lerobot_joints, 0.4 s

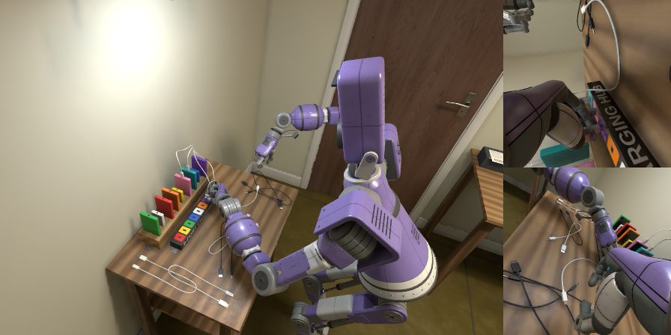R joints 91 74 -73 103 112 -55 -54, 463 -268 120, 1 3 -100, 34 94 3, 16, tips 17 25 106, 17 68 108, 7 44 74, -10 41 66. L joints 59 15 -43 87 34 -34 -72, 626 -38 59, 86 -3 -52, 3 100 -2, 1, tips 15 -38 124, 23 -55 125, 6 -55 125, -10 -43 56. Torso joints 399. Base. Camera 176 765 1049, 24 -71 -66, -92 -38 8
{"right_j1.pos": 90.8, "right_j2.pos": 74.1, "right_j3.pos": -72.9, "right_j4.pos": 102.5, "right_j5.pos": 111.6, "right_j6.pos": -55.4, "right_j7.pos": -54.1, "right_grip.pos": 16, "right_thumb_x.pos": 17.2, "right_thumb_y.pos": 25.4, "right_thumb_z.pos": 106.2, "right_index_x.pos": 17.0, "right_index_y.pos": 68.3, "right_index_z.pos": 107.9, "right_middle_x.pos": 6.6, "right_middle_y.pos": 43.8, "right_middle_z.pos": 73.9, "right_ring_x.pos": -9.9, "right_ring_y.pos": 40.6, "right_ring_z.pos": 65.8, "left_j1.pos": 58.9, "left_j2.pos": 14.7, "left_j3.pos": -43.4, "left_j4.pos": 87.2, "left_j5.pos": 33.8, "left_j6.pos": -33.8, "left_j7.pos": -72.5, "left_grip.pos": 1, "left_thumb_x.pos": 15.1, "left_thumb_y.pos": -38.3, "left_thumb_z.pos": 123.7, "left_index_x.pos": 23.1, "left_index_y.pos": -54.5, "left_index_z.pos": 125.4, "left_middle_x.pos": 5.7, "left_middle_y.pos": -54.7, "left_middle_z.pos": 125.3, "left_ring_x.pos": -10.0, "left_ring_y.pos": -43.4, "left_ring_z.pos": 56.0, "t1.pos": 398.8, "forward.pos": 0.0, "left.pos": 0.0, "turn_left.pos": 0.0}

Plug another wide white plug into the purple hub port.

{"right_j1.pos": 90.8, "right_j2.pos": 74.0, "right_j3.pos": -72.9, "right_j4.pos": 102.4, "right_j5.pos": 111.6, "right_j6.pos": -55.5, "right_j7.pos": -54.1, "right_grip.pos": 16, "right_thumb_x.pos": 16.9, "right_thumb_y.pos": 25.3, "right_thumb_z.pos": 106.3, "right_index_x.pos": 17.1, "right_index_y.pos": 68.8, "right_index_z.pos": 107.8, "right_middle_x.pos": 6.6, "right_middle_y.pos": 43.7, "right_middle_z.pos": 73.5, "right_ring_x.pos": -10.0, "right_ring_y.pos": 40.7, "right_ring_z.pos": 65.1, "left_j1.pos": 58.9, "left_j2.pos": 14.9, "left_j3.pos": -44.2, "left_j4.pos": 85.1, "left_j5.pos": 34.9, "left_j6.pos": -31.6, "left_j7.pos": -73.6, "left_grip.pos": 0, "left_thumb_x.pos": 21.3, "left_thumb_y.pos": -79.2, "left_thumb_z.pos": 98.7, "left_index_x.pos": 17.9, "left_index_y.pos": -29.6, "left_index_z.pos": 111.4, "left_middle_x.pos": 4.7, "left_middle_y.pos": -33.7, "left_middle_z.pos": 113.3, "left_ring_x.pos": -10.0, "left_ring_y.pos": -43.5, "left_ring_z.pos": 56.0, "t1.pos": 398.7, "forward.pos": 0.0, "left.pos": 0.0, "turn_left.pos": 0.0}
